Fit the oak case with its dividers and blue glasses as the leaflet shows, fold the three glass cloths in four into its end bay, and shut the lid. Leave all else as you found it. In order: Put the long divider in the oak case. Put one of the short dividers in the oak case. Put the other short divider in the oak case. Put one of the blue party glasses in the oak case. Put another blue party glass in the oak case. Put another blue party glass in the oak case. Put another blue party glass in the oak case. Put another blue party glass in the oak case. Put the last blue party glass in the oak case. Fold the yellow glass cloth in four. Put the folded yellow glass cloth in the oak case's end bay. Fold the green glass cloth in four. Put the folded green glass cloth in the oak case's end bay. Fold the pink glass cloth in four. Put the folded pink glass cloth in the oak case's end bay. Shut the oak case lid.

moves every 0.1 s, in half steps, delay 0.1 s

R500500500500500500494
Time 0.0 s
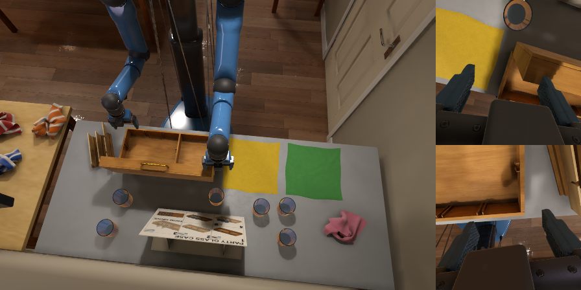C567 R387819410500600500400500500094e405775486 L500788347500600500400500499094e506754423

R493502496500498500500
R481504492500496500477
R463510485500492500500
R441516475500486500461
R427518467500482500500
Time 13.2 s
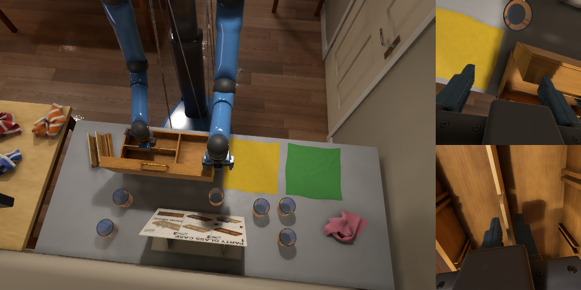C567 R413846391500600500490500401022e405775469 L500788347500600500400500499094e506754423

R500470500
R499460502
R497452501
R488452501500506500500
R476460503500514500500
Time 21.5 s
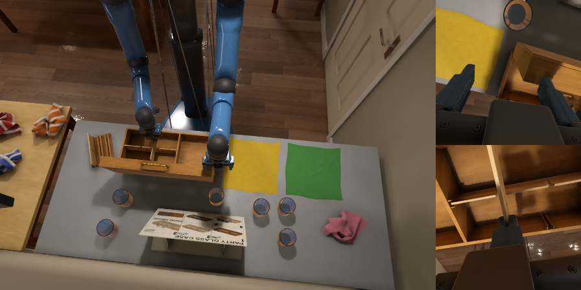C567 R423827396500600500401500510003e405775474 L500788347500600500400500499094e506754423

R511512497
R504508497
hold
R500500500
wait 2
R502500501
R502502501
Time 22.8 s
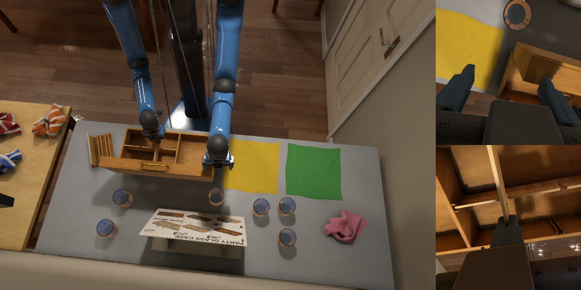C567 R425832396500600500400500510003e406775473 L500788347500600500400500499094e506754423

R500510500
R500510500
R500510500
R499510502
R499510502
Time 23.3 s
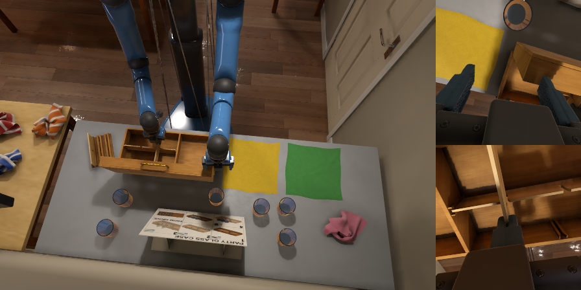C567 R425835395500600500400500510003e406775473 L500788347500600500400500499094e506754423

R500512500
R500512500
R500510500
R500510500
R500510500
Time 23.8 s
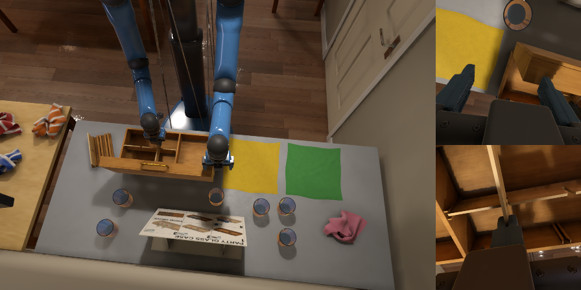C567 R425838395500600500400500510003e406775473 L500788347500600500400500499094e506754423

R500510500
R499510502
R499510502
R500510500
R500510500
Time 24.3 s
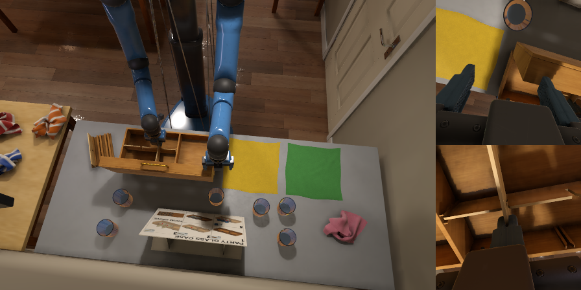C567 R425841396500600500401500510003e406775473 L500788347500600500400500499094e506754423

R500510500
R500510500
R500510500
R500510500
R499510502
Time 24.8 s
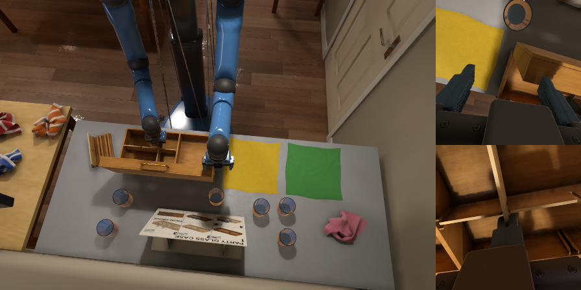C567 R425844395500600500400500510003e406775472 L500788347500600500400500499094e506754423

R499510502
R499508502
R500504500
hold
hold
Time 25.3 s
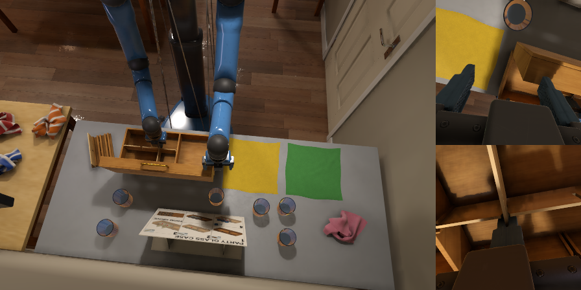C567 R425845395500600500401500510003e406775472 L500788347500600500400500499094e506754423

R500500500 L500498500
hold
hold
L500500500
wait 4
R500500500500500500519
hold
hold
hold
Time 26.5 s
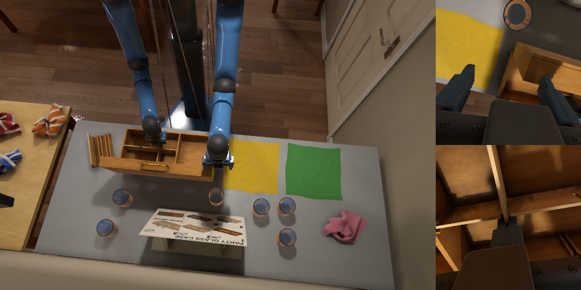C567 R425845395500600500401500510003e406775472 L500788347500600500400500499094e506754423

hold
hold
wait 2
R499498502
R499496502
R500488500
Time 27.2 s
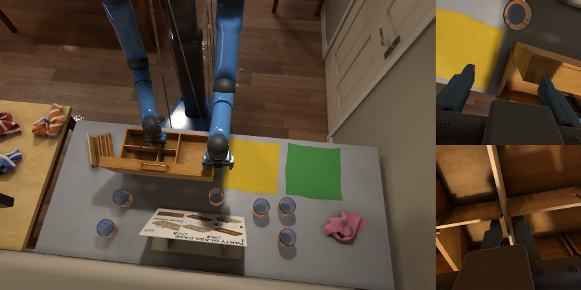C567 R425845396500600500400500510022e406775473 L500788347500600500400500499094e506754423

R500478500
R500468500
R500462500
R497456501
R492454502
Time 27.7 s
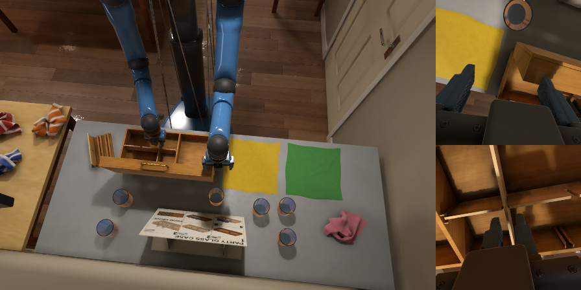C567 R425838395500600500400500510022e406775473 L500788347500600500400500499094e506754423

R472466501500498500500
R450480500500494500500
R432490500500492500500
R420498500500490500500
R416500500500490500500
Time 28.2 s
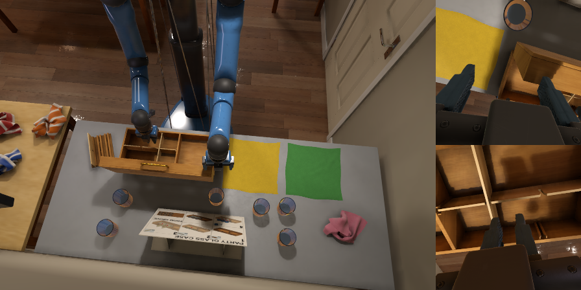C567 R413831396501600499400501505022e404776476 L500788347500600500400500499094e506754423

R413500501501490503500
R413498501501488503500
R414498499499488502500
R414500499499490502500
R414500499499490502500
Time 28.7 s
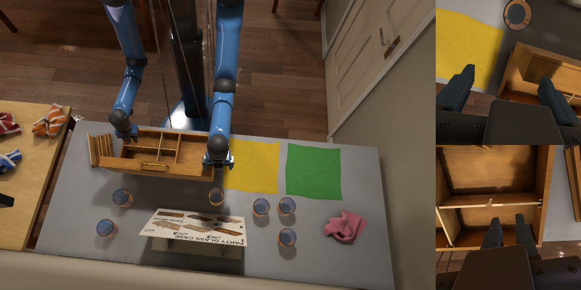C567 R389831396500600499400500495022e403775475 L500788347500600500400500499094e506754423

R414498499500490500500
R414498499502490501500
R414498499501490503500
R414500499499490502500
R414500499499490502500
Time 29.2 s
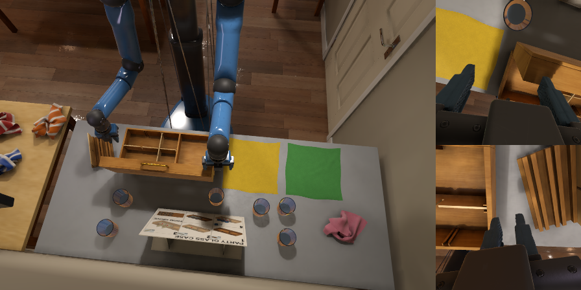C567 R365831396500600500401500485022e398775468 L500788347500600500400500499094e506754423

R413498501501490503500
R415498502502490501500
R418500501500490500500
R426506499499492502500
R439516499499494502500
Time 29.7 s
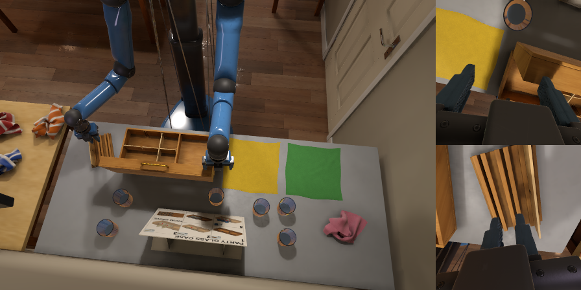C567 R342831396501600500403500476022e388772460 L500788347500600500400500499094e506754423

R459530501
R478542499
R491544500
R497538501
R500530500
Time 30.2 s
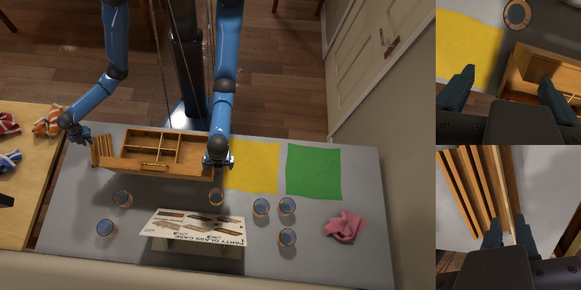C567 R334841396500600500403500474022e384770457 L500788347500600500400500499094e506754423

R500524500
R500516500500498500500
R500510500
hold
hold
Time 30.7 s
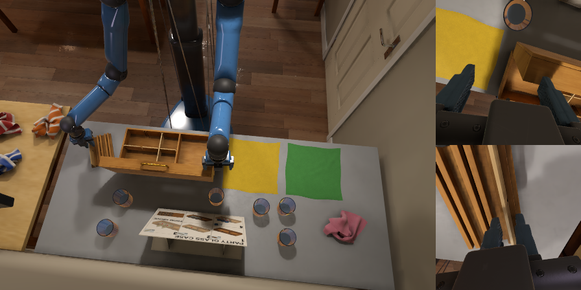C567 R334846396500600500404500473022e384770456 L500788347500600500400500499094e506754423

hold
hold
R502500501500500500478
hold
hold
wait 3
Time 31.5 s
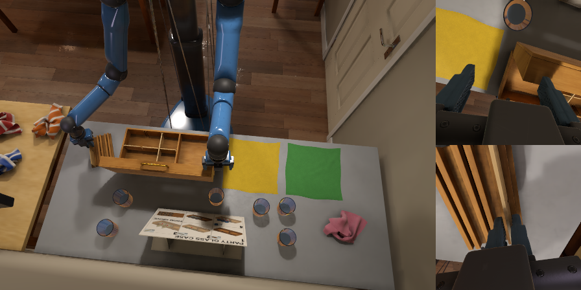C567 R334846396500600500404500473004e384770457 L500788347500600500400500499094e506754423

hold
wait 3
R499494502
R499488502
R500478500
R500468500
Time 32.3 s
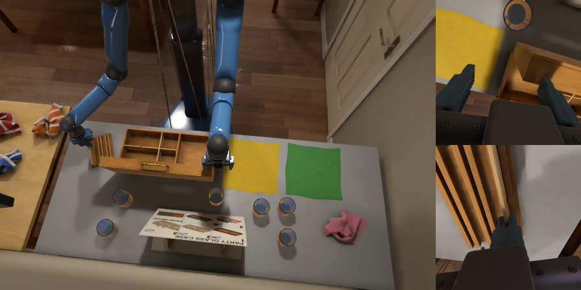C567 R334844396500600500404500473003e384770457 L500788347500600500400500499094e506754423

R502458501
R505448503500502500500
R511440508500506500500
R518438512500508500500
R539454512502510501500
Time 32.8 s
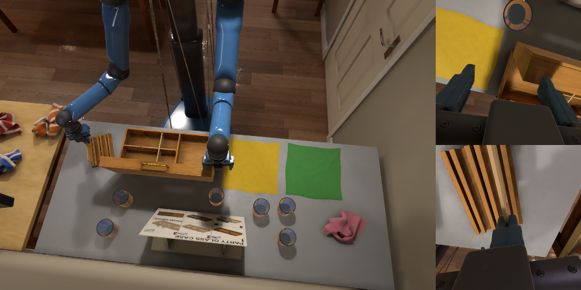C567 R336831398500600499403499476003e387772460 L499788347500600500400500499094e506754423

R558476511503514499500
R569492510501516498500
R575496509498516499500
R578498508500516500500
R577500509501516498500
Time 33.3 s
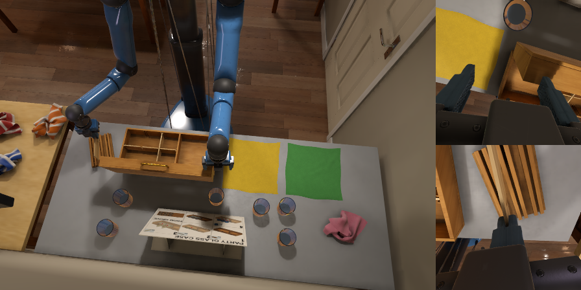C567 R353826400499600500401499489003e397775468 L500788347500600500400500499094e506754423

R577500509501516498500
R575498509498516499500
R575498509498516499500
R576500507501516498500
R576500502501512498500
